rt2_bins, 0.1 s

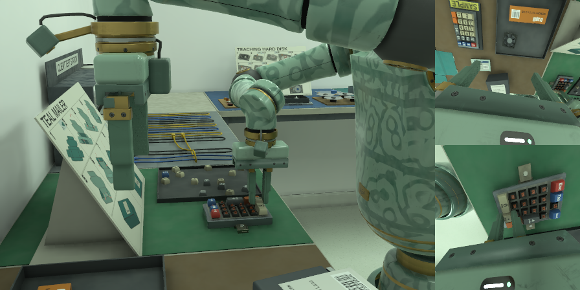R 377 -19 41, 1 0 -100, 99 10 1, 18. L 575 385 257, 0 0 -100, 0 -100 0, 110. Base. Camera 495 866 408, -3 -96 -27, -100 3 0

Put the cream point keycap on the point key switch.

0 128 128 128 128 128 128 179 128 128 128 128 128 128 0 128 128 128
